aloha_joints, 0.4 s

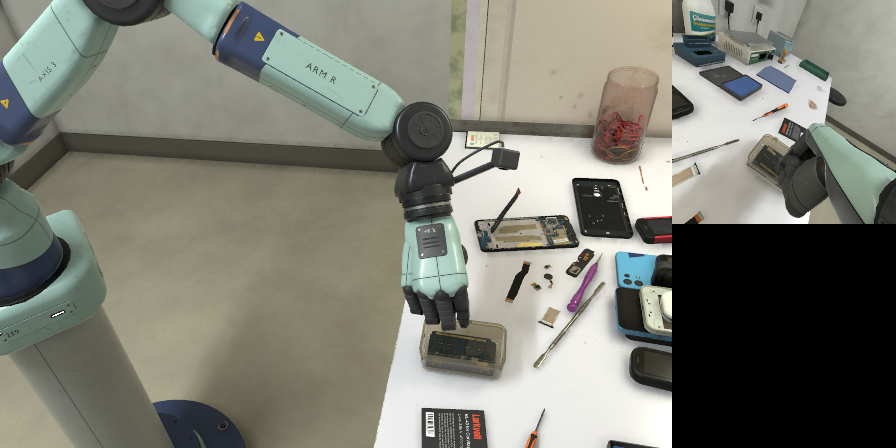R joints -65 55 -18 69 -33 53 117, 512 485 48, 18 14 -97, 78 -62 5, 0, tips 21 44 81, 17 47 124, 6 44 74, -10 40 66, -22 39 60. Camera 879 143 619, -69 34 -63, 51 86 -9
[-1.140, 0.963, -0.315, 1.198, -0.579, 0.933, 2.045, 0.00, 0.021, 0.044, 0.081, 0.017, 0.047, 0.124, 0.006, 0.044, 0.074, -0.010, 0.040, 0.066, -0.022, 0.039, 0.060]

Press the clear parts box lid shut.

[-1.170, 0.786, -0.326, 1.294, -0.582, 0.999, 1.990, 0.00, 0.021, 0.044, 0.081, 0.017, 0.047, 0.125, 0.006, 0.044, 0.075, -0.010, 0.040, 0.067, -0.022, 0.039, 0.060]
